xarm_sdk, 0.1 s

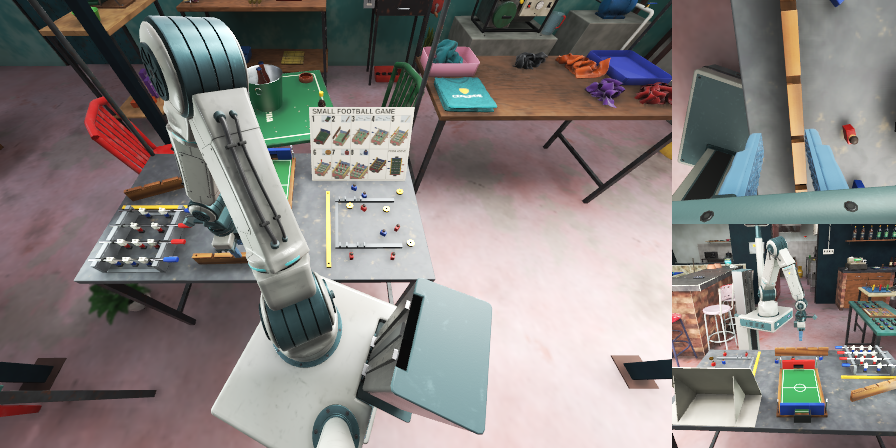R 378 -138 126, -1 0 -100, 41 -91 0, 36. Base. Head -67 56. Camera -49 84 813, 22 -51 -83, -92 -39 0
arm.set_servo_cartesian([377.8, -137.7, 126.1, -179.7, 0.2, 24.4])
arm.set_gripper_position(275)
base.move(0.0, 0.0, 0.0)
head.move(-67.3, 56.1)

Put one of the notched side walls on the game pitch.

arm.set_servo_cartesian([386.3, -145.0, 96.1, -179.7, 0.2, 24.5])
head.move(-67.2, 56.0)
